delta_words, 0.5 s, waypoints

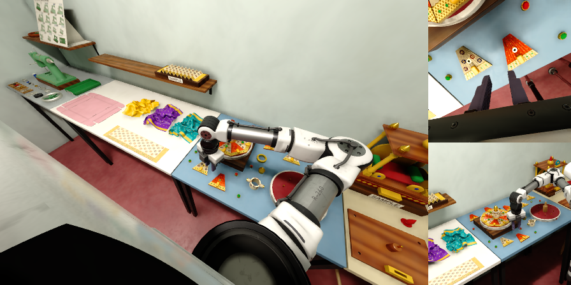R -16 544 349, 0 100 -1, 70 -1 -72, 29. Base. Camera 1452, 0 74 67, 100 0 0

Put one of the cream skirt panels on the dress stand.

R left 54 down 40 away 38 ccw 19 B500500500
